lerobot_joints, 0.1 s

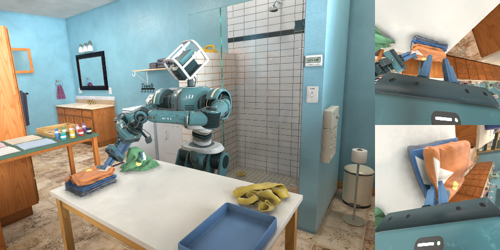R joints 56 51 -80 112 15 -62 166, 545 -205 903, 77 2 -64, 64 0 77, 6. L joints 85 26 -80 77 92 -62 -30, 596 21 1044, 26 -52 -81, 96 23 16, 27. Torso joints 425. Base. Camera 1258 973 1382, -76 -62 -20, -63 78 -5
{"right_j1.pos": 55.5, "right_j2.pos": 51.2, "right_j3.pos": -79.7, "right_j4.pos": 112.2, "right_j5.pos": 15.1, "right_j6.pos": -61.9, "right_j7.pos": 166.2, "right_grip.pos": 5, "left_j1.pos": 85.1, "left_j2.pos": 25.7, "left_j3.pos": -79.7, "left_j4.pos": 77.0, "left_j5.pos": 92.2, "left_j6.pos": -62.4, "left_j7.pos": -30.4, "left_grip.pos": 24, "t1.pos": 424.8, "forward.pos": 0.0, "left.pos": 0.0, "turn_left.pos": 0.0}

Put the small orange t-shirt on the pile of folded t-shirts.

{"right_j1.pos": 55.6, "right_j2.pos": 51.1, "right_j3.pos": -79.8, "right_j4.pos": 112.1, "right_j5.pos": 14.8, "right_j6.pos": -62.2, "right_j7.pos": 166.1, "right_grip.pos": 7, "left_j1.pos": 85.2, "left_j2.pos": 25.7, "left_j3.pos": -79.6, "left_j4.pos": 77.0, "left_j5.pos": 92.2, "left_j6.pos": -62.5, "left_j7.pos": -30.4, "left_grip.pos": 24, "t1.pos": 424.7, "forward.pos": 0.0, "left.pos": 0.0, "turn_left.pos": 0.0}
